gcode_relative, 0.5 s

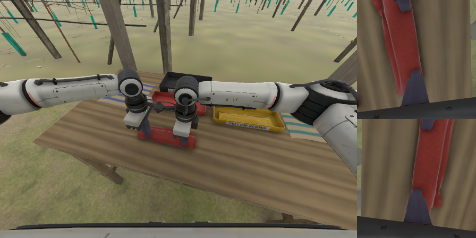R 409 -22 27, 0 0 -100, 97 -24 1, 0. L 448 136 27, 0 -1 -100, -97 24 0, 0. Base. Head 0 49. Camera 148 0 472, 66 0 -75, 0 -100 0

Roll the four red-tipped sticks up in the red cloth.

T1 G91 G1 X-1.2 Y0.5 Z5.4
T2 G91 G1 X-0.4 Y0.8 Z5.8 A0.0 B0.0 C0.0 S0.2
